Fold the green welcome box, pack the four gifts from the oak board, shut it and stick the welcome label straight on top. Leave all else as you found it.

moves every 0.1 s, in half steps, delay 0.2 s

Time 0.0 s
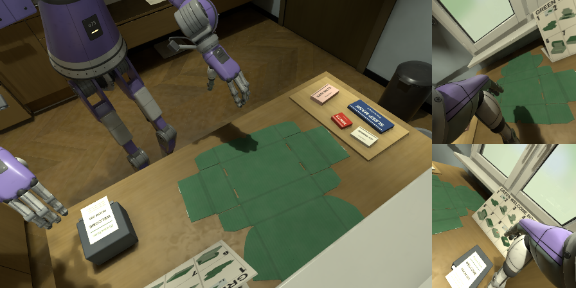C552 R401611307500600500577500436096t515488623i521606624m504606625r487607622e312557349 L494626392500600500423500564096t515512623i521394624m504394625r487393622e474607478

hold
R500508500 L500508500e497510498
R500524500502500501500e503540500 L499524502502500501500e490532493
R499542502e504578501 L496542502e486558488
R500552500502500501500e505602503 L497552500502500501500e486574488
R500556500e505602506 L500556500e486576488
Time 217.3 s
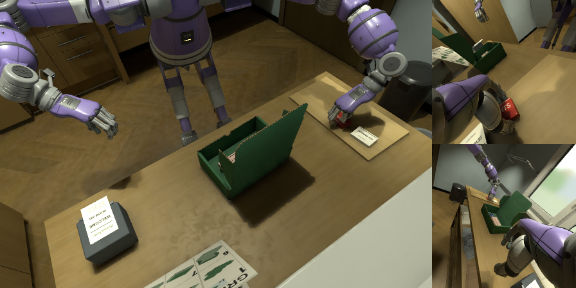C552 R408630367517598497597482484042t515518624i521575625m504575625r488576621e342573433 L592673403500600500593500538040t515483624i524428625m506428625r490459564e582595465

hold
Lt502479496r500500497
hold
L500498500
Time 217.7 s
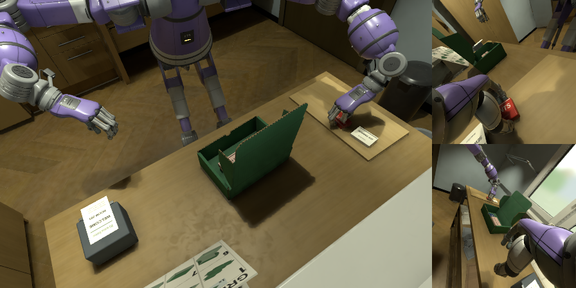C552 R408630367517598497597482484042t515518624i521575625m504575625r488576621e342573433 L592673403500600500593500538040t515483624i524429626m507429625r490459560e582595465

L500486500m499510497r500499498
L500468500
L500444500
L497426500500498500500r500499499
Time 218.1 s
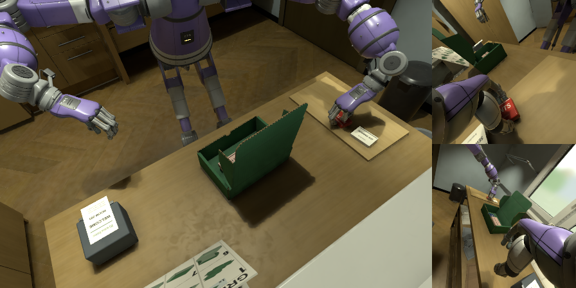C552 R408630367517598497597482484042t515518624i521575625m504575625r488576621e342573433 L592669403500600500593500538040t515483624i524429626m506429625r490459557e583593466

L490422500500492500500
L482434502500486500500
L470458501500476500500e509476546
L458480500500468500500e506478553
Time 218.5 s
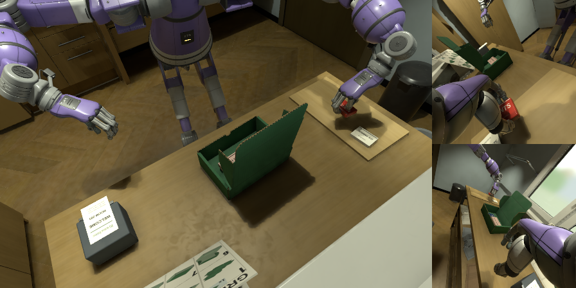C552 R408630367517598497597482484042t515518624i521575625m504575625r488576621e342573433 L590655403500600500591500543040t515483624i524429626m506429625r490458556e585587474

L453492501500464500500
L450494502499464502500
L450496502499462502500
L450496502499462502500
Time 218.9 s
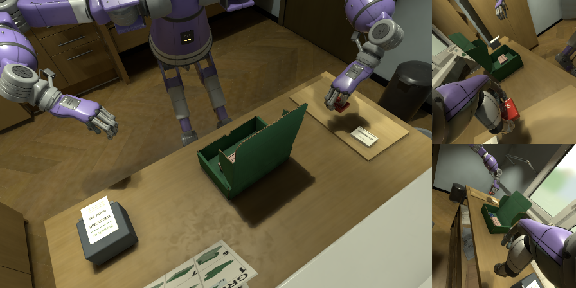C552 R408630367517598497597482484042t515518624i521575625m504575625r488576621e342573433 L581652403501600500577499563040t515483624i524429626m506429625r490458556e586584484

L450496502499462502500
L449496503500462500500
L450494502500462500500
L450494502499462502500
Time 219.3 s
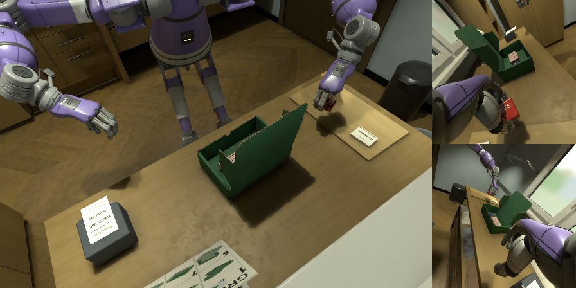C552 R408630367517598497597482484042t515518624i521575625m504575625r488576622e342573433 L572651404500600500560500580040t515483624i524429626m506429625r490458556e586584491

L449496503499462502500
L447496502500462500500
L448496500500462500500
L450496499499462502500
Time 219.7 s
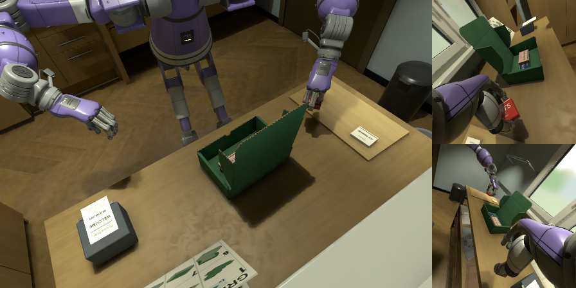C552 R408630367517598497597482484042t515518624i521575625m504575625r488576621e342573433 L561650404500600500536500593040t515483624i524429626m506429625r490458556e585584496

L451496500499462502500
L451496500500460500500
L458496490500460500500t503479496i498511497r500499499e503492453
L464494477500462500500e504486439
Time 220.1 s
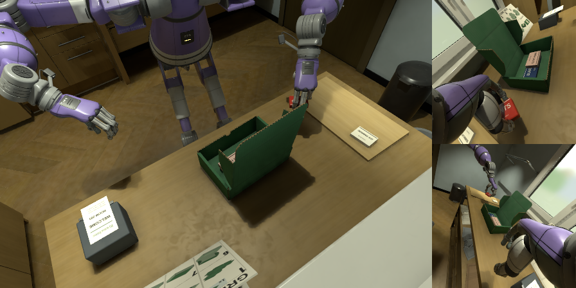C552 R408630367517598497597483484042t515518624i521575625m504575625r488576621e342573433 L551649404500600500509500600040t515483624i524429626m506429625r490458556e585584495

L467494467500462500500
L465496463500462500500
L450498463499462502500
L432498465500464500500
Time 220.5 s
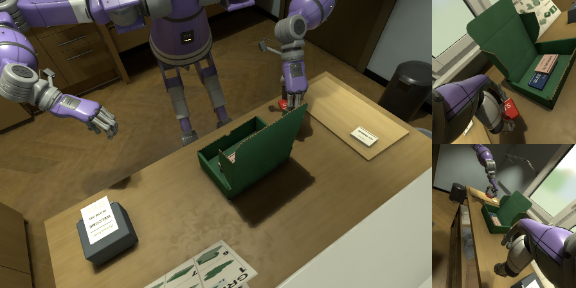C552 R408630367517598497597483484042t515518624i521575625m504575625r488576621e342573433 L542648399500600500479500598040t516484624i523429625m506429625r490457556e585582478

L415500472500468500500e463496371
L403502478500468500500e444496360
L408504482500472500500e436506375
L424506479500476500500e436516399
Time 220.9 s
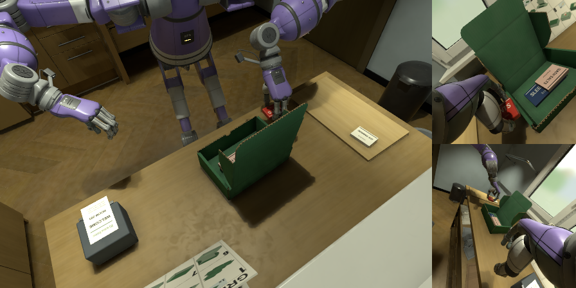C552 R408630367517598497597483484042t515518624i521575625m504575625r488576621e342573433 L525648393500600500455500589040t516484624i523429625m506429625r490457556e578581452

L455512459500482500500e449514427
L485522438500488500500e465512453
L507542434t500478496e477524474
L516558443e486530485
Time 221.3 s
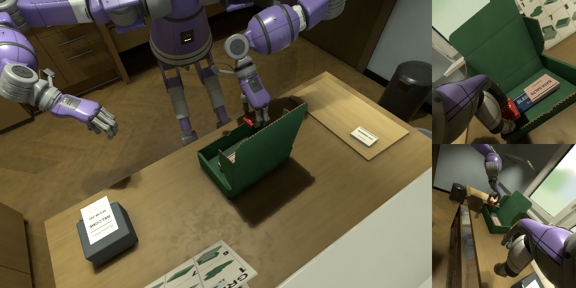C552 R408630367517598497597483484042t515518624i521575625m504575625r488576621e342573433 L515650386500600500444500583040t516484624i523429625m506429625r490457555e569584438

L516572460e488536489
L512570476
L505556489
L505540496
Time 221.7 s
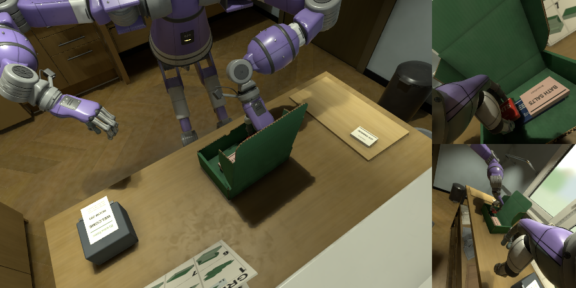C552 R408630367517598497597483484042t515518624i521575625m504575625r488576621e342573433 L517663375500600500443500582040t515484624i523429625m506429625r490457555e565589433

L503524500
L502512501
L500506500
L500502500
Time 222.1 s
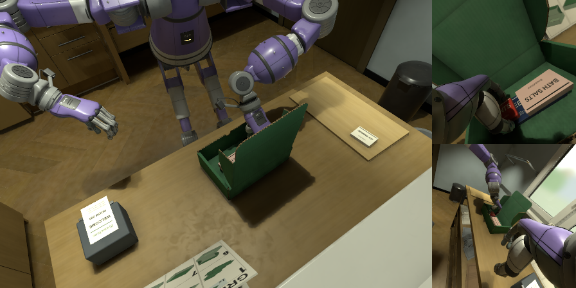C552 R408630367517598497597482484042t515518624i521575625m504575625r488576621e342573433 L518670374500600500443500582040t515484624i523429625m506429625r490457555e564595433

hold
hold
Lt501483497i500509498m500507498
Lt500493499i500503499m500503499
Lt500501500i500499500m500499500
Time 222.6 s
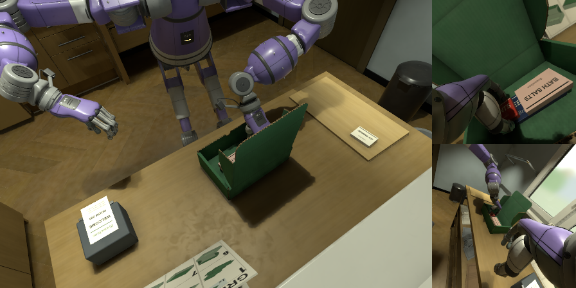C552 R408630367517598497597482484042t515518624i521575625m504575625r488576621e342573433 L518671374500600500443500582040t515484624i523429625m506429625r490457555e563595433

Lt500501500i499499500m500499500
Lt500502500i499498500m500498500
Lt500502500i500498500m500498500
Lt500504500i500494500m500494500r500501501
Lt500508500i500488500m500488500r500502505
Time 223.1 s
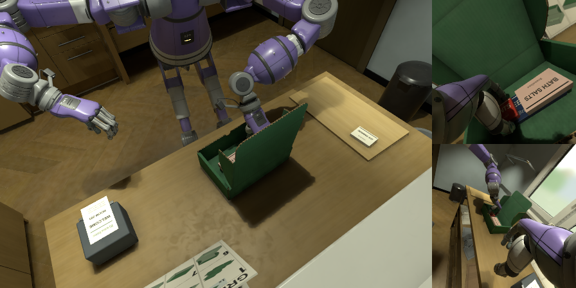C552 R408630367517598497597482484042t515518624i521575625m504575625r488576621e342573433 L518671374500600500443500582045t515486624i523427625m506427625r490457555e564595433

Lt500512500i500484500m500484500r500503506
Lt500512500i500485500m500484500r500502507
Lt500507500m500490500r500501506
hold
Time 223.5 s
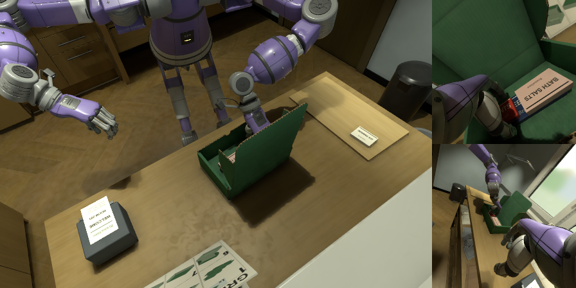C552 R408630367517598497597482484042t515518624i521575625m504575625r488576621e342573433 L518671374500600500443500582073t515498625i523410626m506410625r490460562e564595433

L500496500
L498474503
L495446511e508466503
L490426525e511452505
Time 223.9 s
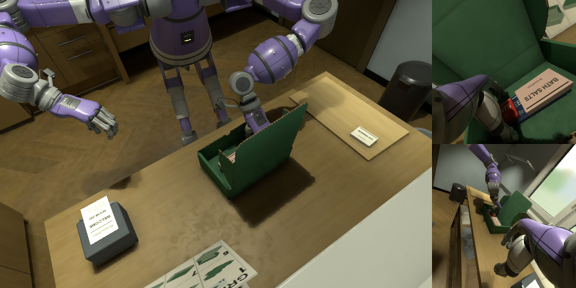C552 R408630367517598497597482484042t515518624i521575625m504575625r488576621e342573433 L518670375500600500443500582080t515501625i523406625m506406625r490460565e564595433

L486422541
L484436557
L492458567
L516478565i501500500
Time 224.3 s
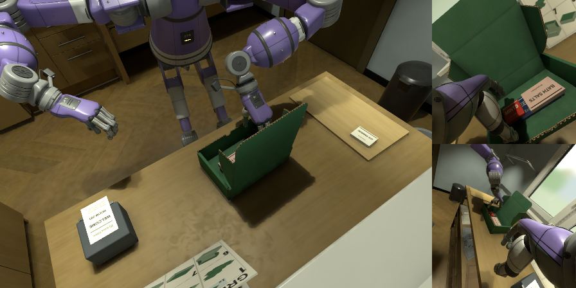C552 R408630367517598497597482484042t515518624i521575625m504575625r488576621e342573433 L515654383500600499443501582080t515501625i523406625m506406625r490460566e567586435

L544488553e540486555
L572494533503498500500e549486573
L591496520e552488590
L601498517e548492599
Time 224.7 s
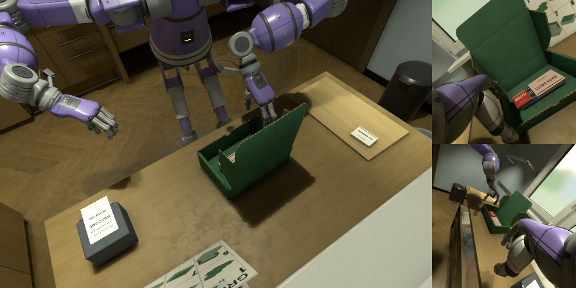C552 R408630367517598497597482484042t515518624i521575625m504575625r488576621e342573433 L523650394500600500443500582080t515501625i524406625m506406625r490460566e575584446

L603500521500498500500e543498609
L597502522e530500600
L592504516e521498588
L594506498500498500500
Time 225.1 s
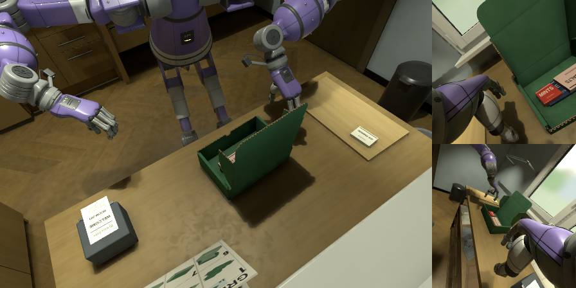C552 R408629367517598497597482484042t515518624i521575625m504575625r488576621e342573433 L544650397500600500442500581080t515501625i524406625m506406625r490460566e584583467

L598502479
L603504472
L601504471
L605504469498498499500
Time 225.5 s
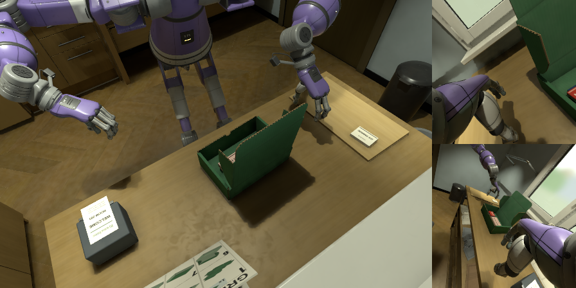C552 R408630367517598497597482484042t515518624i521575625m504575625r488576621e342573433 L564651395500600500441499581080t515501625i524406625m506406625r490460566e586583479

L603502468e500496500
L605502469e500492490
L601504471500498500500
L594508473
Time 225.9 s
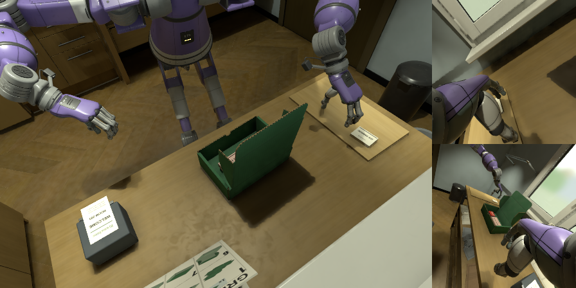C552 R408630367517598497597482484042t515518624i521575625m504575625r488576621e342573433 L583652389500600500441500580080t515501625i524406625m506406625r490460566e586583480

L586510475498498499500
L559512483
L534512490
L513508495
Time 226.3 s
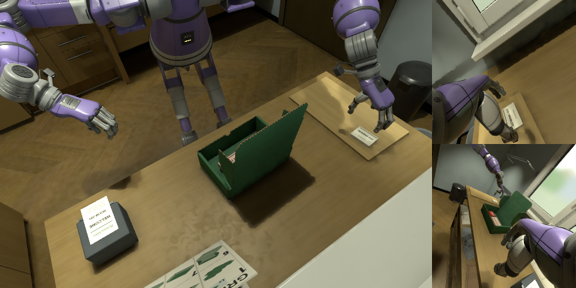C552 R408630367517598497597482484042t515518624i521575625m504575625r488576621e342574433 L602654383499600500440499580080t515501625i524406625m506406625r490460566e585583476

hold
hold
hold
L503526500t500503500i500497500m500497500
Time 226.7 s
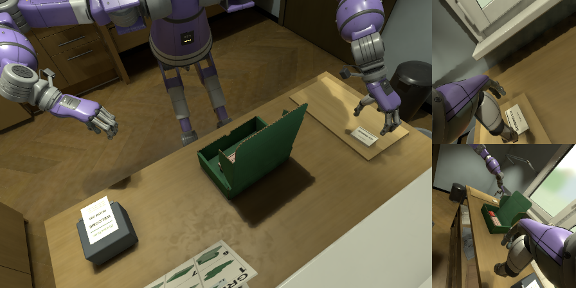C552 R408630367517598497597482484042t515518624i521575625m504575625r488576621e342574433 L605655382500600500440500580080t515501625i524406625m506406625r490460566e585584474

L506550499t500506500i500493500m500494500
L507566500
L507562500
L504552501e495514479
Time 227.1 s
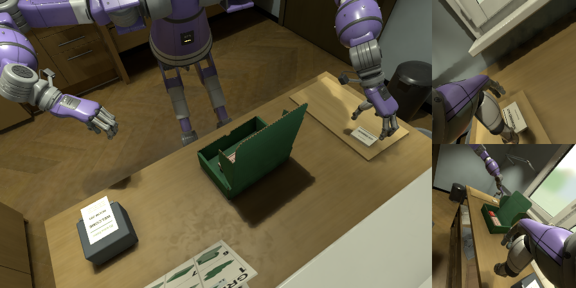C552 R408630367517598497597482484042t515518624i521575625m504575625r488576621e342574433 L605662382500600500440500580089t515505625i524401626m506402625r490460566e585586472

L503538500
L501522498
L500516503
L500504500
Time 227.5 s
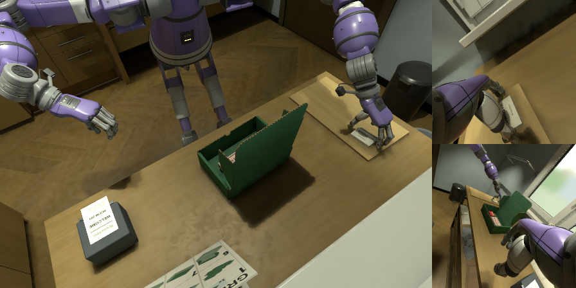C552 R408630367517598497597483484042t515518624i521575625m504575625r488576621e342573433 L606671382500600500440500580092t515507624i524399625m506400625r490460566e584589469

hold
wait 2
Lt500496500i500505500m500505500
hold
Lt500496500m500505500
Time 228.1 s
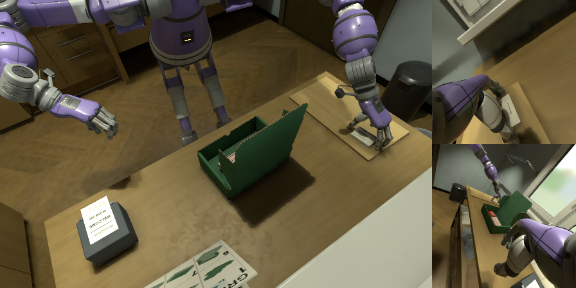C552 R408630367517598497597482484042t515518624i521575625m504575625r488576621e342573433 L606673382500600500440500580090t515506625i524401626m506401625r490460566e584590468

Lt500497500i500504500m500505500
Lt500496500i500504500m500505500
Li500504500m500505500
Lt500497500i500504500m500505500
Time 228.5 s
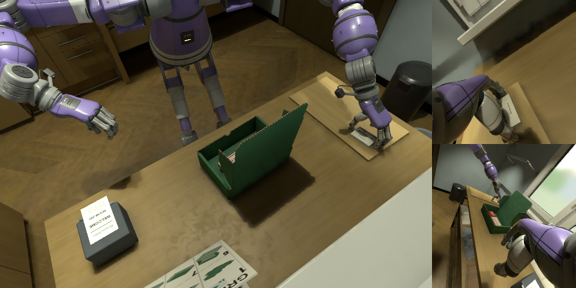C552 R408630367517598497597482484042t515518624i521575625m504575625r488576621e342573433 L606673382500600500440500580078t515501625i524407626m506408625r490460566e584590468

Lt500497500i500504500m500505500
Lt500497500i500504500m500505500
Lt500497500i500504500m500505500
Lt500502500i500504500m500501500
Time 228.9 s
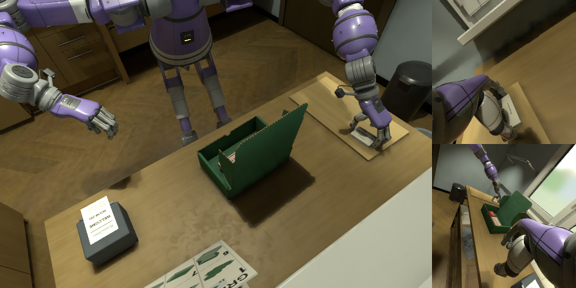C552 R408630367517598497597482484042t515518624i521575625m504575625r488576621e342573433 L606673382500600500440500580069t515497625i524412626m506414625r490460566e584590468

Li500505500m500499500
Li500505500m500499500
Lt500501500i499500500
Lt500492501i499502500m500504500
Lt501484501i499505500m500508499r500500497
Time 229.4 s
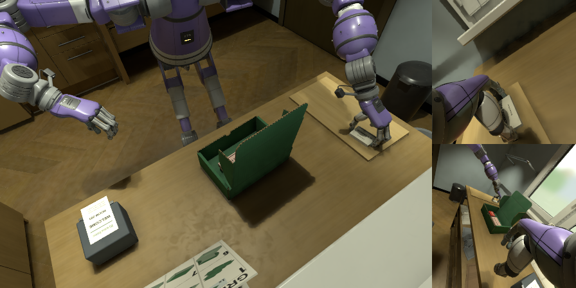C552 R408630367517598497597482484042t515518624i521575625m504575625r488576621e342573433 L606673382500600500440500580070t515500625i524417626m506414625r490460566e584590468

Lt501478499i500510499m500511498
L500492500r500500497
L500476500i499511499m500510498r500500497
L498450499
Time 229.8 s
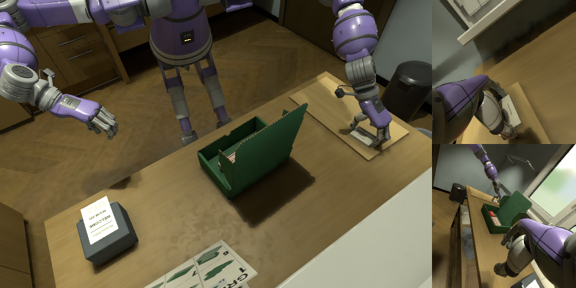C552 R408630367517598497597482484042t515518624i521575625m504575625r488576621e342573433 L606672382500600500440500580064t515496625i524417625m507416625r490460563e584590469

L497428500r500500497
L485420504r500499497
L466428510
L440448516
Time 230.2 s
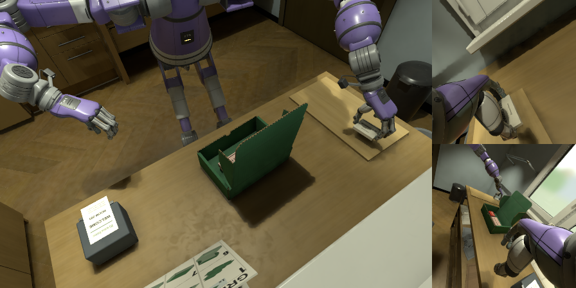C552 R408630367517598497597482484042t515518624i521575625m504575625r488576621e342573433 L605659382500600499440501580064t515496625i523417625m507417625r490460559e585585473

L417472525r500499498e504486529
L400486530502502501500e503488524
L395492531
L393494530r500499499
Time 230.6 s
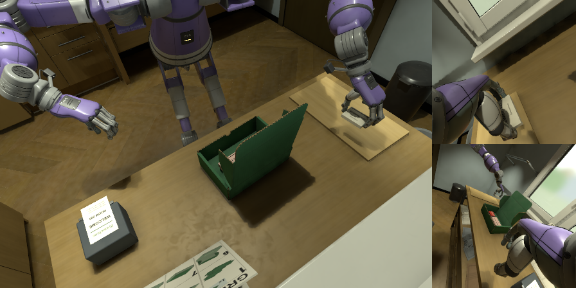C552 R408630367517598497597482484042t515518624i521575625m504575625r488576621e342573433 L592652386500600499440501580064t515496625i523417625m507417625r490458557e585583478

L393494530
L392496532502502501500
L389496532
L394494526e494494459
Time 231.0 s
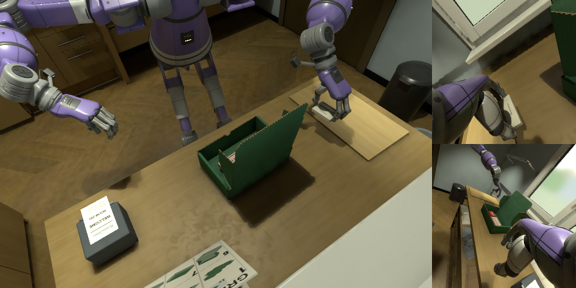C552 R408630367517598497597482484042t515518624i521575625m504575625r488576621e342574433 L567650394500600500441500580064t515496625i523417625m507417625r490457556e586583480

L397494518500502500500
L401496501
L404496484502502501500
L401496474e467494394
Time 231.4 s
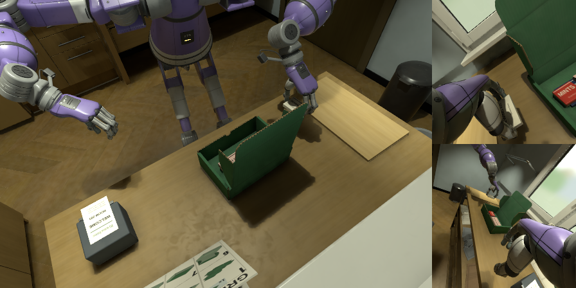C552 R408630367517598497597483484042t515518624i521575625m504575625r488576621e342573433 L548649398501600499441501581064t515496625i523417625m507417625r490457556e585582473

L395498475e458496390
L396502481e448500393
L402504483500502500500e441508403
L411506467e438506410
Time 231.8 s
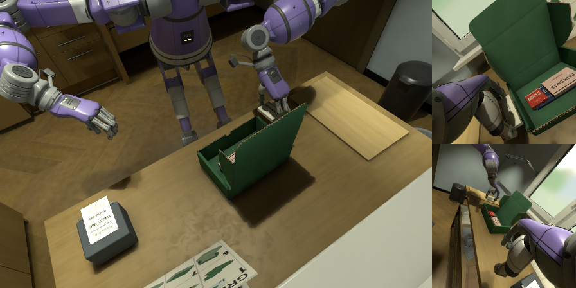C552 R408630367517598497597483484042t515518624i521575625m504575625r488576621e342573433 L527648394500600500442500581064t515496625i523417625m507417625r490457556e578582452

L425506440
L433506418
L440506409
L450516408e433512446
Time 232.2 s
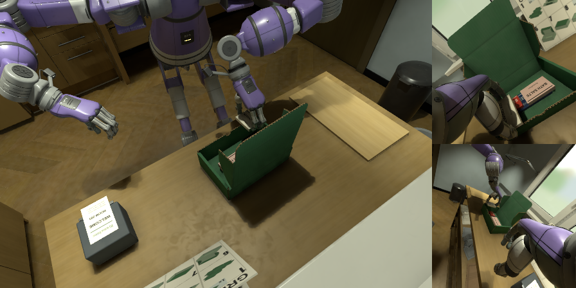C552 R408630367517598497597483484042t515518624i521575625m504575625r488576621e342573433 L509649385500600500442500582064t515496625i523417625m507417625r490457556e565583433

L465530414e444514458
L482544431
L495558452
L502558472
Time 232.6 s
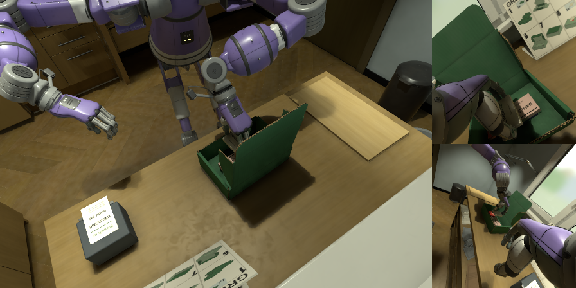C552 R408630367517598497597483484042t515518624i521575625m504575625r488576621e342573433 L499654367500600501442499582064t515496625i523417625m507417625r490457556e551586421

L506548487
L506532495
L503518500
L502508501
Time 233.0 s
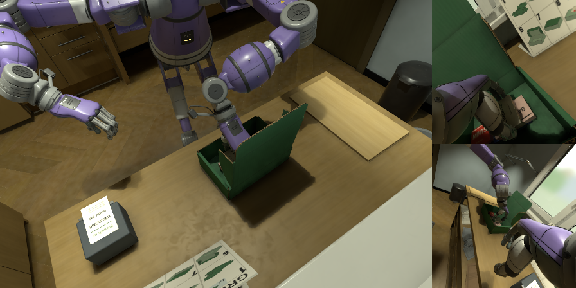C552 R408630367517598497597483484042t515518624i521575625m504575625r488576622e342573433 L499665361500600500442500582064t515496625i523417625m507417625r490457556e547593419

hold
hold
hold
Lt500491501i500505500m500505500
Lt499500500i500501500m500501500
